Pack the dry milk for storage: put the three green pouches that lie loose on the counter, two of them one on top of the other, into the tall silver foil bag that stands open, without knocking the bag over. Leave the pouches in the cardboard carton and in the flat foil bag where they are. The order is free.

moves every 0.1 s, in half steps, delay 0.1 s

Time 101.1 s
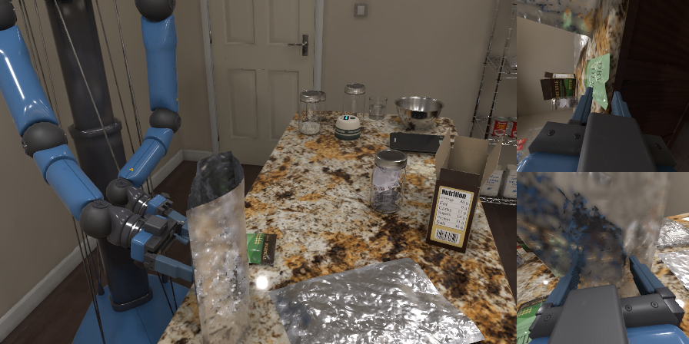C527 R467635418593521470469500405094e363604496 L447671489585538462466593515037e417625584

hold
L502500501500500500505
L510506498500498500500
L519510495500496500500
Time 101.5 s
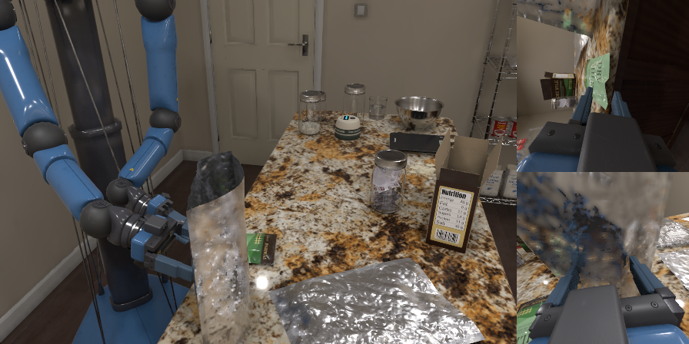C527 R467635418593521470469500405094e363604496 L447671489585538462466593515037e417625585

L528514490500494500500
L533514488
L533510488500498500500
L531504489500498500500
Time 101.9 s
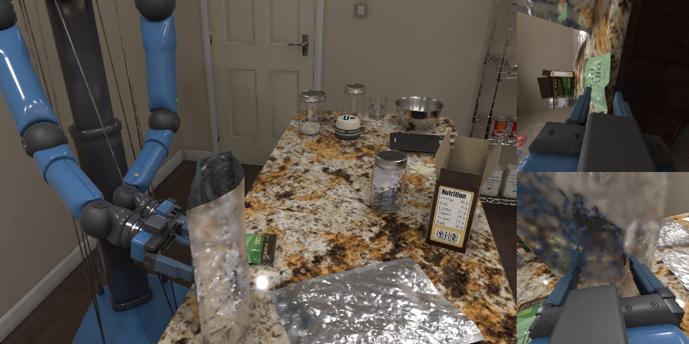C527 R467635418593521470469500405094e363604496 L454674487586538465465593514042e417624581

L529500488
L529498488
L523500492
L515500495
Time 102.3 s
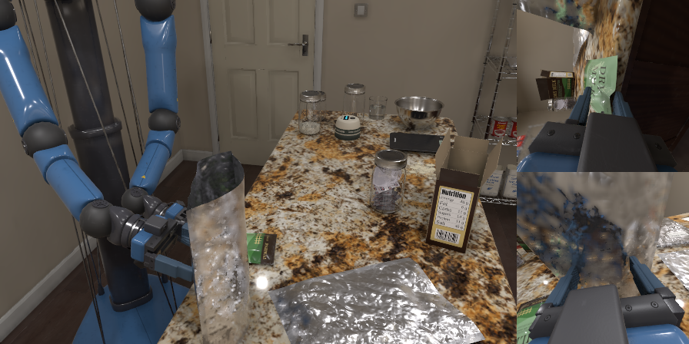C527 R467635418593521470469500405094e363604496 L460675484586537466465593514042e418624578

L508498497
hold
hold
L499500502500500500493
hold
